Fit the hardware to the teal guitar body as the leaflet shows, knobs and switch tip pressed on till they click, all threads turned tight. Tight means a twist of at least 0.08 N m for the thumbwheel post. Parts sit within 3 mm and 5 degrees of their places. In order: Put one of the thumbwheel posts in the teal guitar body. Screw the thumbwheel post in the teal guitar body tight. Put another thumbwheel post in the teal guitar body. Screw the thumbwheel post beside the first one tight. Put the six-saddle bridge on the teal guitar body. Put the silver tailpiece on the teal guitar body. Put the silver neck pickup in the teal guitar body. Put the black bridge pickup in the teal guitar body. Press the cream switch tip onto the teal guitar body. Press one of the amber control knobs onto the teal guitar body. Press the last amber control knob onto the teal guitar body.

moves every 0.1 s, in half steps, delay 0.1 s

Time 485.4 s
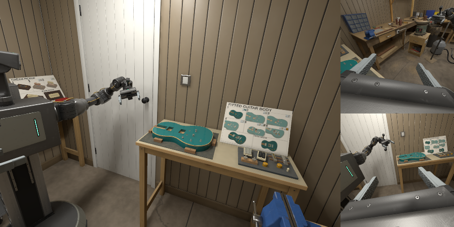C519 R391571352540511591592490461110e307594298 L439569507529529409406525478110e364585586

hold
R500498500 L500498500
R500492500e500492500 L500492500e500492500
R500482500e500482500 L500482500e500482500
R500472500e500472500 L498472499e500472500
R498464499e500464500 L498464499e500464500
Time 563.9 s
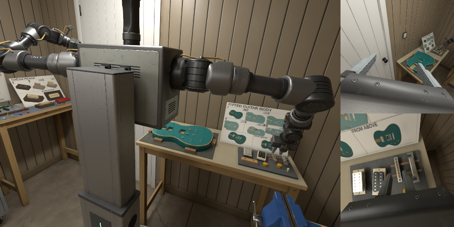C519 R663621457519585549593500464028e620521384 L373495537584529546540525412110e311511448

R508534517
R511540521
R509542521
R509534521
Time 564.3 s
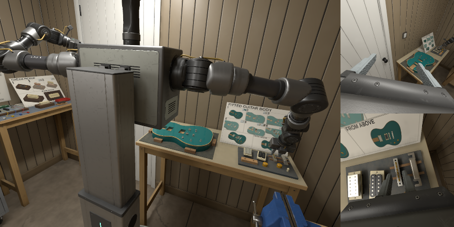C519 R664626460518585549593500464028e620524390 L373495537584529546540525412110e311511448

R506526516
R503518511
R501510504
hold
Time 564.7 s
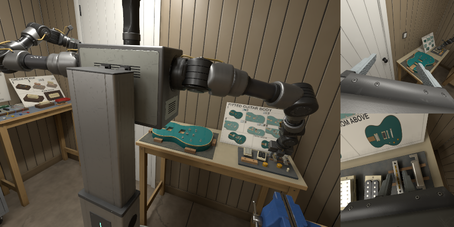C519 R665632463518585549593500464028e619529397 L373495537584529546540525412110e311511448

hold
R500500500500502500472
hold
hold
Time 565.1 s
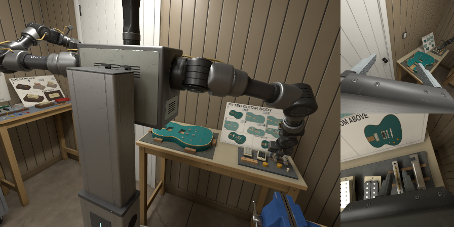C519 R665632464519585549593500464024e619529397 L373495537584529546540525412110e311511448

hold
hold
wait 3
R500488500
R500470500
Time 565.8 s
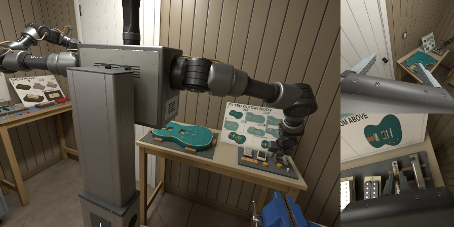C519 R665632464519585549593500464013e619529397 L373495537584529546540525412110e311511448

R495438503
R486416507
R462416517500498500500
R437436529
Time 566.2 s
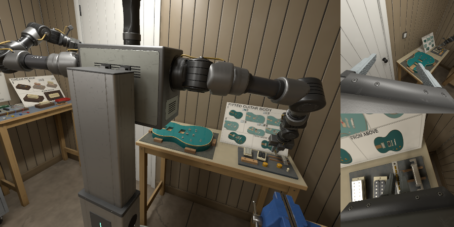C519 R664620464519585549593500463013e620523392 L373495537584529546540525412110e311511448

R410466544
R391486554
R377500559e503494530
R370500561
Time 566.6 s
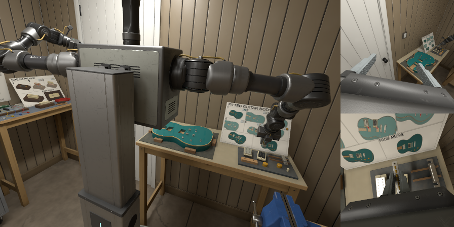C519 R646614473519585549593500464013e620519388 L373495537584529546540525412110e311511448

R373498559
R371500559
R371500559
R371500559
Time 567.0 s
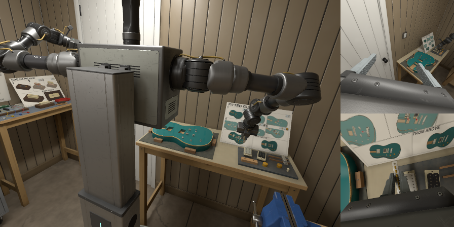C519 R621614484519585549593500464013e621519397 L373495537584529546540525412110e311511448

R372500561e485508604
R372500561e478506616
R370500561e466506628
R371498559
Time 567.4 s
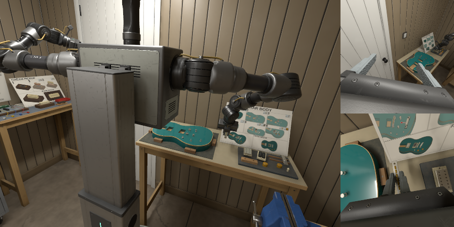C519 R596614496519585549593500464013e618521416 L373495537584529546540525412110e311511448

R372498561
R373500559
R373500559498500499500e416510639
R375500558e407506633
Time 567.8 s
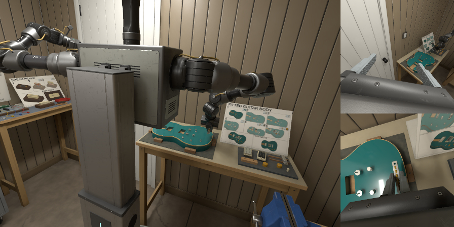C519 R571614508519585549593500464013e608524441 L373495537584529546540525412110e311511448

R384500556e403506617
R394500549e407508595
R414500537e421506572
R435500528
